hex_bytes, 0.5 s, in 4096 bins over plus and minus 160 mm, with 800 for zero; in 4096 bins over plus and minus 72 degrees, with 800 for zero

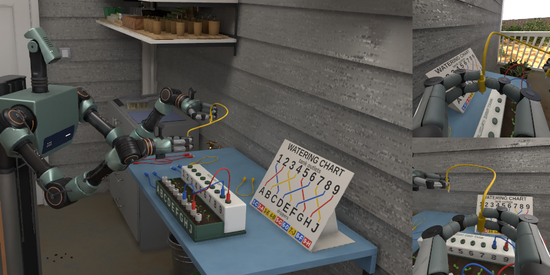R -44 511 1700, 85 -1 53, 53 -6 -85, 6, tips 0 -13 129, 12 9 130, -12 11 130. L 35 472 1889, 72 19 -67, -70 9 -71, 6, tips 0 13 129, 12 -9 130, -12 -10 130. Base. Camera 842, 1 28 96, 100 -2 0

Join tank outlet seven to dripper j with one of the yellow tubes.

7FE8087F9800800800FFF800800800800800800800800800802809806800800800FFF80080080080080080080080080079C3677CA
